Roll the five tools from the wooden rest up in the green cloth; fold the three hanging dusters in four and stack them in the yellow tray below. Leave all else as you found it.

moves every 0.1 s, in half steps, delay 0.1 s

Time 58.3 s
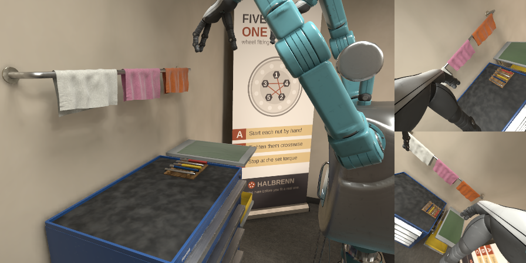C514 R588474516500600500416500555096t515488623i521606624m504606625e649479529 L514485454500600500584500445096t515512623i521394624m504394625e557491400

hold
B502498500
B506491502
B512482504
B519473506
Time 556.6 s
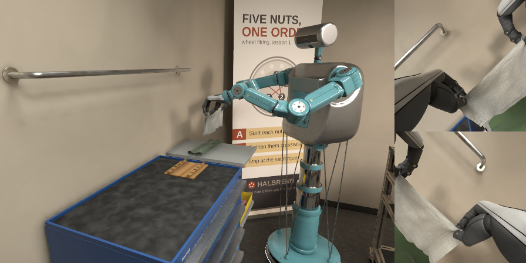C514 R535560638461591515415458532000t513541623i518553625m505552625e579533696 L514560593463591520580542457000t515456623i522445625m504448624e612549543

hold
hold
hold
hold
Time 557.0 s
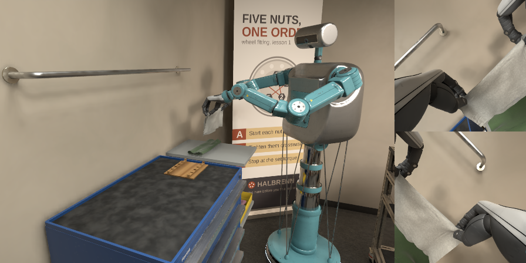C514 R535560638461591515415458532000t513541623i518553625m505552625e579533696 L514560593463591520580542457000t515456623i522445625m504448624e612549543

hold
R500504500 L500504500
R500510500 L501510497
R501522497 L501522497
R501530497 L501530497
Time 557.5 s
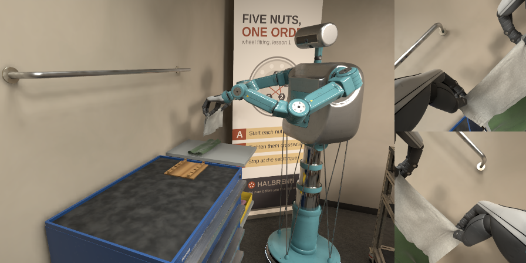C514 R535562638461591515415458532000t513541623i518553625m505552625e580534696 L514562593463591520580542457000t515456623i522445625m504448624e613550543

R501538497 L503538497
R503542497 L505544496
R503546497500498500500 L504546494501500502500
R503546497 L504544494
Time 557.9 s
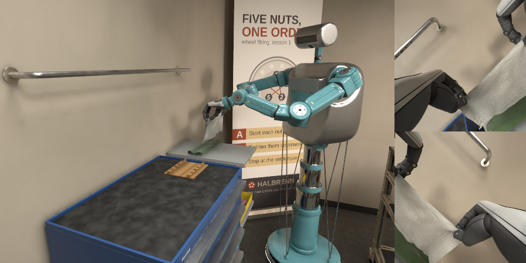C514 R536570638461591515415458532000t513541623i518553625m505552625e581539695 L515570592463591520580542457000t515456623i522445625m504448624e616555543

R505542496e505516498 L505542496
R506538495e505512496 L506540495
R508534494e505514496 L508536494
R513532494e505516496 L511532495
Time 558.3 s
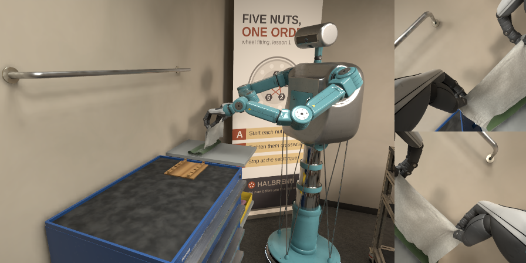C514 R537579637461591515415458531000t513541623i518553625m505552625e582542694 L516579591463590521580543457000t515456623i522445625m504448624e618558542

R513532494 L513530494
R513528494 L515528493
R515528493 L515528493
R516526493 L515526493
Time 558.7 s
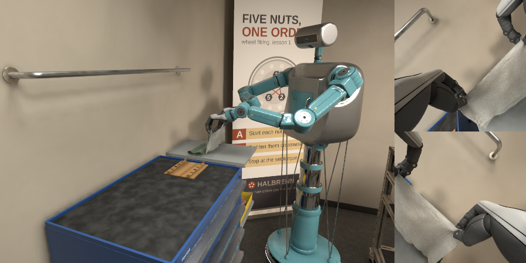C514 R539585635461591515415458531000t513541623i518553625m505552625e583546693 L519585590462590520579543457000t515456623i522445625m504448624e622562541

R516524493499500503500 L516524493
R518520492 L518520492501500502500
R521518493501500502500 L520518491502500504500
R522516490502500504500 L522516490502500504500
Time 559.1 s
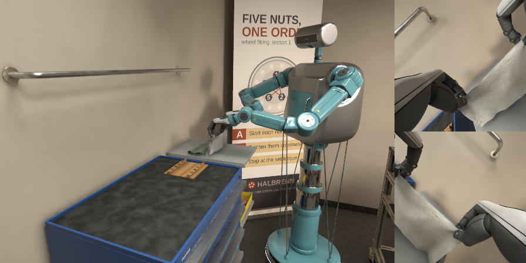C514 R543590634459590515415457531000t513541623i518553625m505552625e584549691 L523590588462590521579544457000t515456623i522445625m504448624e626566539

R522516490502500504500 L522516490502500504500
R520516491502500505500 L520516491502500504500
R519518489502498505500e515532489 L520518491502500505500
R520520491502500505500e532554492 L520520491502500505500
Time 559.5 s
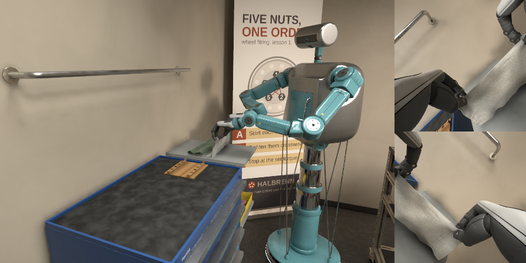C514 R547593632456588516417453530000t513541623i518553625m505552625e586554688 L527593586459589522578546458000t515456623i522445625m504448624e631570536

R518520492502500505500e543564494 L520520491502500505500
R519520494502500505500e546560495 L518518492505500506500
R519520494501500508500e536544492 L518522492505500506500
R519520494501500508500e524528489 L518522492502500505500
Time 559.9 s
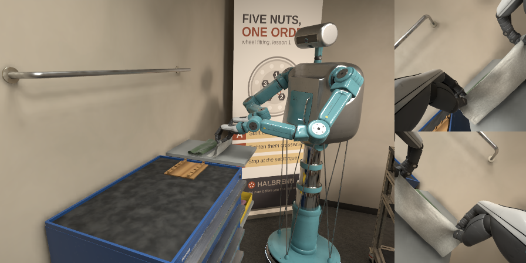C514 R551597630453587517419450530000t513541623i518553625m505552625e595566687 L531597584455586524576551459000t515456623i522445625m504448624e637573534

R518522492503500507500e519522489 L518520492502500505500
R518522492503500507500e521524488 L518520492502500505500
R518520492501500508500e521524488 L518522492502500505500
R520522491501500506500e521522488 L518522492503500507500
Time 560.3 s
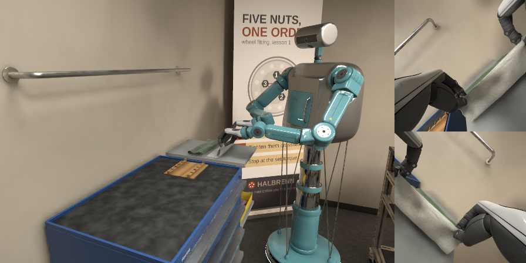C514 R555602628448584519422445529000t513541623i518553625m505552625e599570685 L535602582452584526574555460000t515456623i522445625m504448624e642575532

R518522492502500505500e521520488 L518522492505500506500
R518520492502500505500e521518488 L518520492504500505500
R518520492502500505500e521518488 L517520490502500505500
R518518492503500507500e521516488 L518520492503500507500
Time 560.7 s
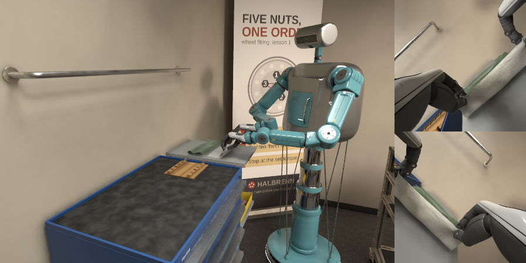C514 R559606626445581520424441528000t513541623i518553625m505552625e604575682 L538606581448581528571559462000t515456623i522445625m504448624e646576529

R520518491501500508500e521516488 L518518492503500507500
R521516493501500506500e522518490 L520516491502500505500t503477489
R521512493502500505500e524518489 L520514491502500505500
R520510491503500507500e524516489 L518510492502500505500
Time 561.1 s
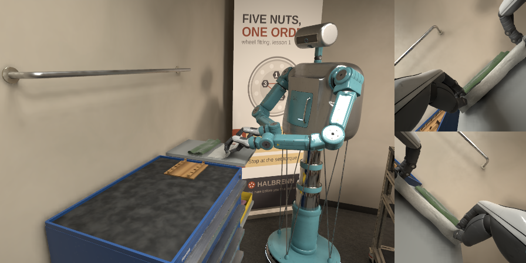C514 R563609625441578521427437527000t513541623i518553625m505552625e608578680 L542610579444578529568563463000t515456623i522445625m504448624e650576525

R518508492e522514490 L516508493504502505500
R515508493502500505500e521514493 L516508493504502505500
R509504496e519512494 L510504493502500504500
R507504497e516508497 L508504499501500502500
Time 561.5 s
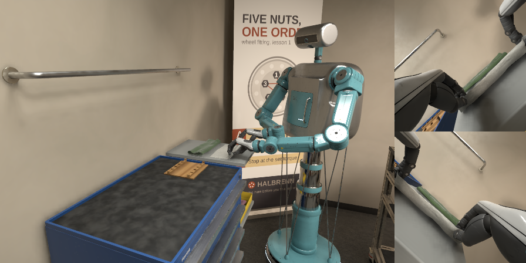C514 R566611623438575523430434526000t513541623i518553625m505552625e613581678 L546611577441575532566567464000t515456623i522445625m504448624e651575522

Re508504499
hold
hold
Rt504520491i502485493m500495497 Lt503481491i498515493m501504498
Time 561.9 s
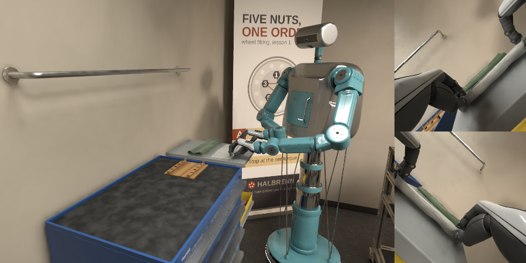C514 R567611623438575523430434526000t513541623i518553625m505552625e614582678 L546612577441574532565567465000t515456623i522445625m504448624e652575521

Rt503506497i502497498m499504499e507504501 L500498500t501496497i499503497m500496500
Rt502490501i502511500m499512500 Lt500513501i500490500m500487501
Rt500483502i500515501m499515501 Lt500519502i500486501m500484502
Rt500481502i501517501m500514502 Lt500522502i500485501m500485501
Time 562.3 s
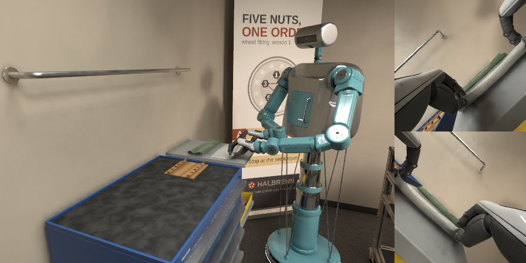C514 R567611623438575523430434526012t515534624i521561625m504562624e615582678 L546611577441574532565567465012t515465623i521438625m504438625e652575521

Rt500489501i501509501m500507501 Lt500512501i500492500m500493501
Rt500496500 Lt500504500i500498500
hold
Lt500503501
Rt500497501
Lt501504501
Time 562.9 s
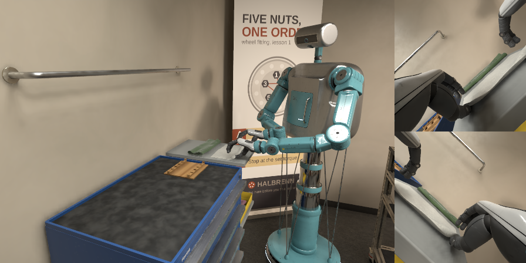C514 R567611623438575523430433526029t515526624i522570626m504569625e615582678 L546611577441574532565567465029t515474624i521430626m504431625e652575521

R500500500501500502500e512506501 L500502500
R500500500t500496500e516508502 L500500500t501505501
R502500499e516508502
Rt500496500e513506501 L502498499
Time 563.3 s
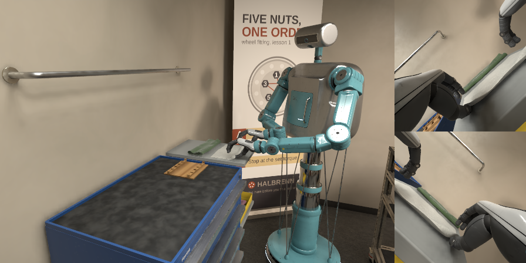C514 R567611623437574523430433526030t515525624i522570626m504569625e617583678 L546611577441574532565567465029t515475624i521430626m504431625e652575521

R502498499 L502498499500498500500
Re512506501 L502498499t500504500
R502498499
R504498498e518508501 L504498498
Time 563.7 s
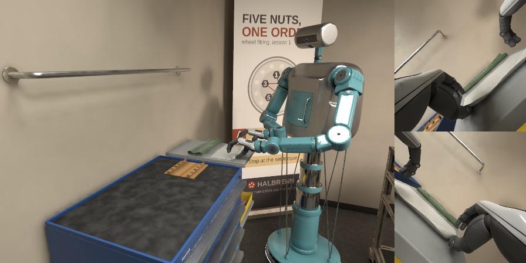C514 R567611623437574523430433526032t515523624i522570626m504569625e619584678 L547610577441574531566567465031t516477625i521430626m504431625e653576522

R507498497499498498500t500499500e520508500 L507496497499500498500
R511498495498500496500t500501500e519508498 L511496495498500496500
R515496493498500495500t500502500e520508495 L515496495498500496500t500499500
R518496492498500495500e522508495 L516498493498500495500t500497500
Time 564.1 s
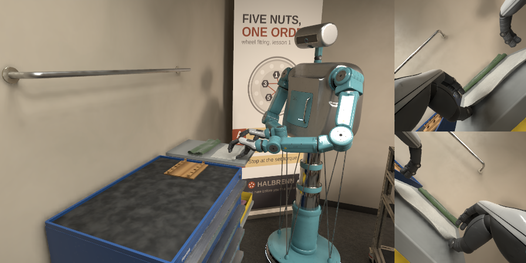C514 R569610622439576522429435526032t515523624i522570626m504569625e623586677 L549610576442576531567565464033t515479625i521430626m504431625e656577522

R520498491498500495500e524508494 L518498492497500493500
R520496491498500495500e523508492 L518496492497500493500
R518496492499500492500e521508493 L518494492497500493500
R515490493498500490500e519506494 L515488493495500494500
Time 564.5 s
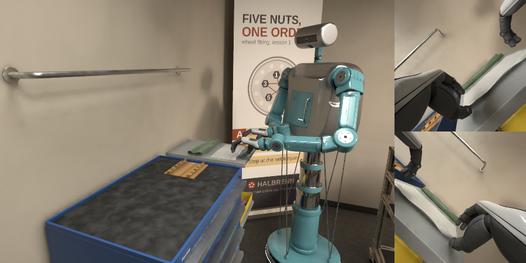C514 R574609620443579521425439527031t515524624i522570626m504569625e628588676 L553609574446579529570561463031t516476625i521430626m504431625e661579523

R509482496495500489500e516504497 L510482498493500490500
R504472498494500487500e515504495 L504472500494500487500
R496464502495500485500e516504493 L496464502493500485500
R491456504495500485500e510502489 L490456502491500484500
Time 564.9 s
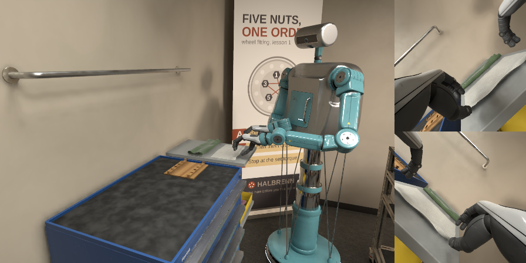C514 R575604619451585518420448529031t515524624i522570626m504569625e632589675 L554604574453585525575553460030t516476625i521430626m504431625e661580524

R491454504494500483500e505500487 L488454503491500484500
R491454504494500483500e508500479 L489452505491500484500
R489454505494500483500e506500473 L491452504493500484500
R489456505493500485500 L491456504493500484500
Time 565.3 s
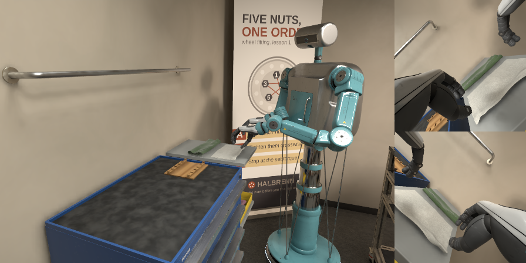C514 R573594620462592514414460531031t515524624i522570626m504569625e633589670 L553594574464591519581541457030t516476625i521430626m504431625e652577525

R490460502494500487500 L491460504493500485500
R493470503497500488500e494494476 L493470503493500490500
R496480502499500492500e493496485 L495480502495500494500
R498488501e489496494 L498488501498500495500
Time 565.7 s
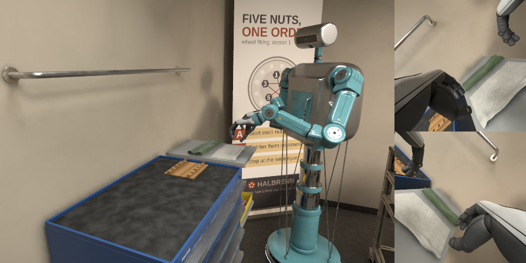C514 R572588621470595511411468532031t515524624i522570626m504569625e631588666 L551588575471595515584532456030t516476625i521430626m504431625e645574525

Re491498500
hold
hold
R498500501497498499500t500498500i500502500m500503500 L501500502500498500500t500502500i500498500m500498500
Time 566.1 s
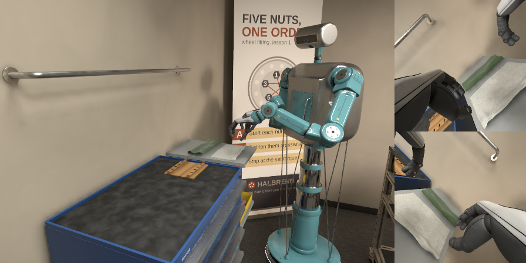C514 R572587621470595511411468532031t515524624i522570626m504569625e630587666 L551587575473595515584531456030t516476625i521430626m504431625e644573525

R492502501497494499500t500492500i500508500m500508500 L502500504502492499500t500508500i500492500m500492500
R484502503497488497500t500487500i500513500m500514500 L505502506503486497500t500513500i500487500m500487500
R476502504494482496500t500485500i500514500m500514500 L506502508505482496500t500515500i500486500m500485500
R467502504491476495500 L509502511506474495500
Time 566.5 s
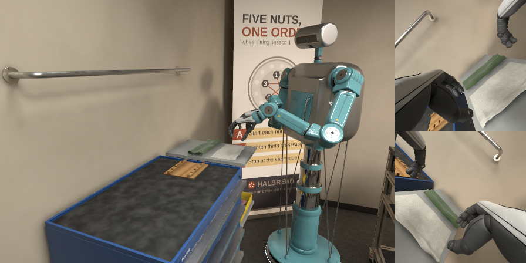C514 R569588621472596506408471526054t515513625i522581626m504582626e629588669 L552587576473595514588530464053t515487625i521419626m504419626e645575528

R462504504491472495500 L512504512507468492500
R459502506489470494500t500498500m500502500 L513502514507466492500
R457502506489468494500e477492550 L511502515509464491500
R456502505489468494500e466486557 L511504515509464491500
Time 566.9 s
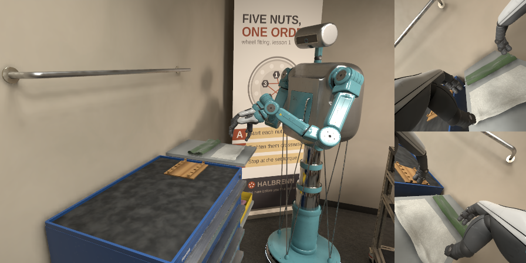C514 R560588622476597493403476507064t515507624i522586626m504586625e625587678 L555588579475596514596526489064t515493625i521414626m504414625e647580536

R456504505489466494500e466484555 L510504517509464491500e499512538
R459506501489466494500e471486548 L511508519508464494500e494506527
R462508498490466492500 L507508521509466496500e492502521
R464508494490464492500 L505508522511466495500e489500520
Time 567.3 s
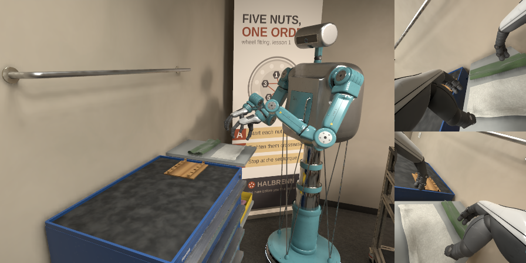C514 R552590621484597481403481484064t515507625i522586626m504586625e619583688 L557589583476596514596521516064t515493625i521414626m504413625e646582543

R465510491490464492500 L504510523512466497500e488500521
R466512489491464491500 L503512525512468497500e488500521
R468512488491464491500 L503512525512468497500e488498521
R470512487491464491500 L503512525511466500500e487498525
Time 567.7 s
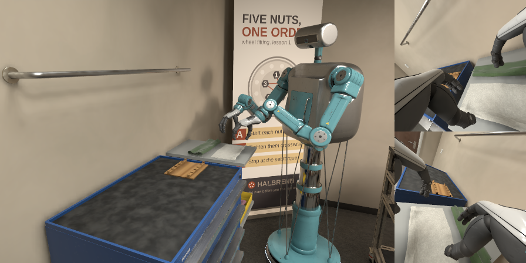C514 R545592619497596472410486460064t515507625i522586626m504586625e612579693 L558592588475595517590516540064t515493625i521414626m504413625e644582547

R473514488491464491500 L502514523511466500500e491502535
R476516487494462492500 L500516524511468500500
R479518483494462492500 L498520525510466502500
R483520481496464491500 L495522524508466503500
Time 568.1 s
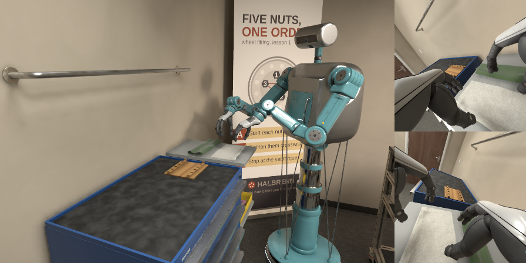C514 R540595616512594469423489437064t515507625i522586626m504586625e604573693 L558595593470594518577513563064t515493625i521414626m504413625e643583556

R487522482496464491500 L495522524508466503500e492496541
R489524481496462491500 L493524523509464505500e484490532
R489526481496464491500 L492524521509464505500e479488527
R490524483499466492500 L494524520508468503500e478488525
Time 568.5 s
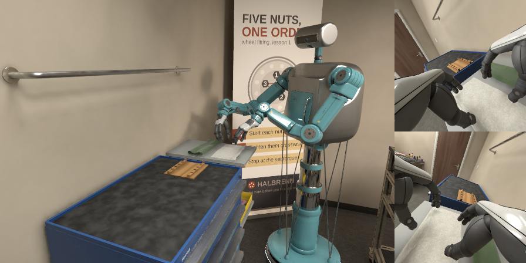C514 R538600612527592471442491419064t515507625i522586626m504586625e596567686 L556600598463592515558510581064t515493625i521414626m504413625e640581564

R493524484499470494500 L495524518506472504500e480486520
R494524487498476495500 L496524515505478502500e486488517
R496524491498484496500 L496522511505484502500e491492513
R498524495499490498500 L499522507503492501500e493496503
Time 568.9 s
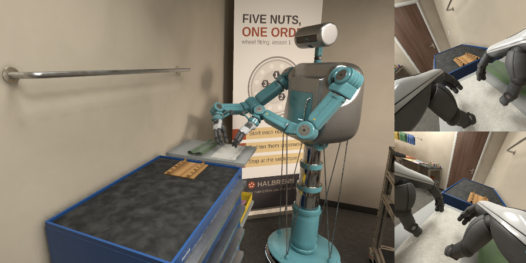C514 R537605609535590476457492410064t515507625i522586626m504586625e591562677 L555605601459590512543507590064t515493625i521414626m504413625e637579568

R499522498 L499522503500496500500e494498496
R500522500 L499522498e495498494
R500522500 L500522500e496498491
R500518500 L500518500e496496491
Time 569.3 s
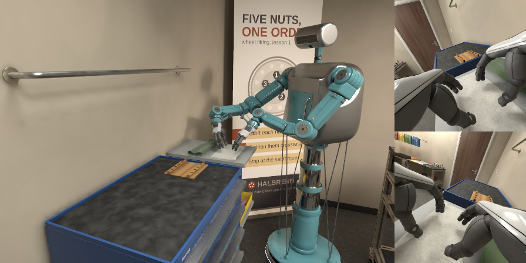C514 R537610609536590476459492409064t515507625i522586626m504586625e591561674 L555610601459590511541507591064t515493625i521414626m504413625e636578567

R500514500 L500514500e496496491
R500510500 L500510500e493496490
R498506501 L500506500e491496491
hold
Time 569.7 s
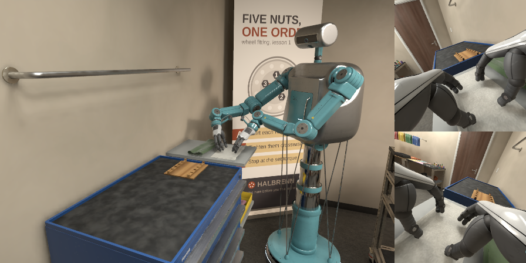C514 R537612609536590476459492409064t515507625i522586626m504586625e591561674 L555612601459590511541507591064t515493625i521414626m504413625e634577565

R500500500
hold
R500502500 L500500500
hold
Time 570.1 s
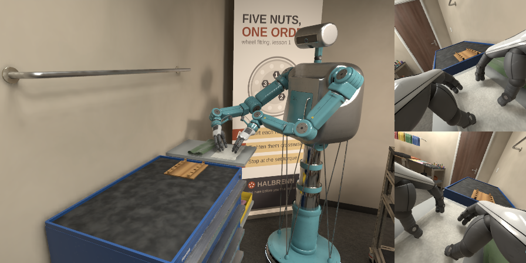C514 R537612609536590476459492409064t515507625i522586626m504586625e591561674 L555612601459590511541507591064t515493625i521414626m504413625e634577565

hold
R500502500502500499500 L500504500
R500504500 L500506500e494496492
R500506500 L499506498e491494489
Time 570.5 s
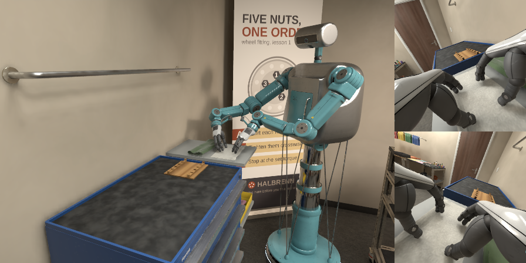C514 R537613609536590477459493409064t515507625i522586626m504586625e590561673 L555613601459590511541507591064t515493625i521414626m504413625e634577565

R499506498501498502500 L499506498e491494491
Le496496495
hold
Lt499500500
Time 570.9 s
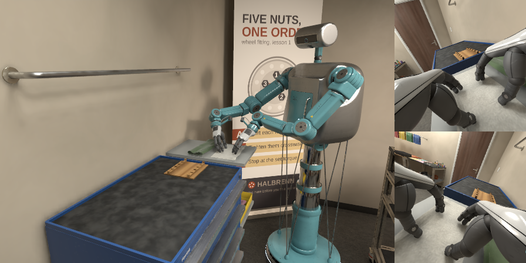C514 R537613609536591477459493409064t515507625i522586626m504586625e590560672 L555613601459590511541507591064t516492625i521414626m504413625e633576563

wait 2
R502502499 L497502499
R502506499 L498504501
R502508499
R504508498
L497506499
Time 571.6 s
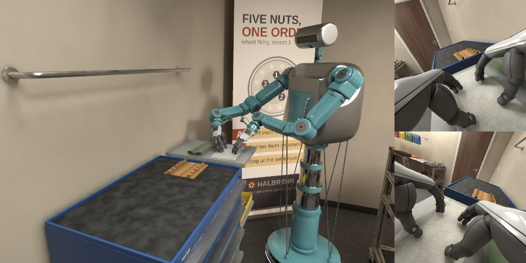C514 R537614608536591478459493409065t515507624i522586626m504586625e590560672 L554613601459590512541507591064t515492625i521414626m504413625e633576564

R503508501 L497506499500498500500
Rt500501500 Lt499501500
hold
hold
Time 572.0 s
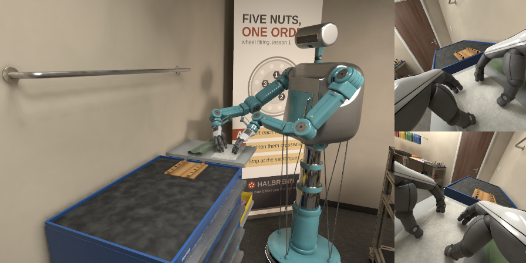C514 R537614608536591478460494409064t515507624i522586626m504587625e590560672 L554613601459590512541506591064t515493624i521414626m504413625e632576564

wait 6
Rt499501500 Lt500501500
R502508499501500497500 L500506500500500500500
R502508499503500497500 L498508501502500499500t500501499
R502508499504500498500m500499500 L498506501504500498500
L498506501t500500499
Rt500501500i500501499 Lt500497500m500501500
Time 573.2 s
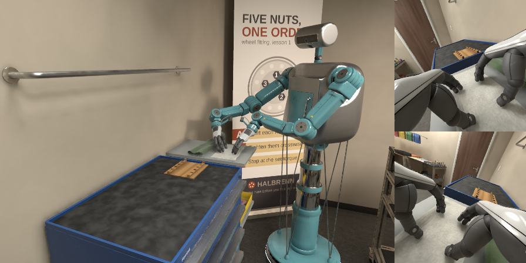C514 R537614608536591479459495409064t515507624i522586626m504586625e590560672 L554614601459590513540505591065t515493624i521414626m504413625e633576563

Rt501506500i499498500m500498500 L498508501t500491501i500503500m500503500
Rt501514499i499492500m500495500 Lt501487500i500507499m500505500
R503510501t501523497i499486499m500492499 Lt501481499i500511499m500507500
Rt501525496i500483498m500489499 Lt501478496i500514498m500510499
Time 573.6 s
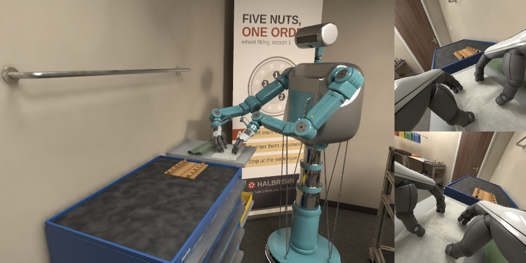C514 R537614608536591479459495409053t516516624i521582626m505585625e590560671 L554614601459590513540505591053t516484624i521419625m505414624e633576564

R502508504i500487498m500488500 Lt501485498m500511500
Rt499488502i501505501m499497502 L501506502500500500500t499511501i500497500m499505501
R502508504 L501508502m499502502
R500502500500500500500 L498502501t499515502i500493501
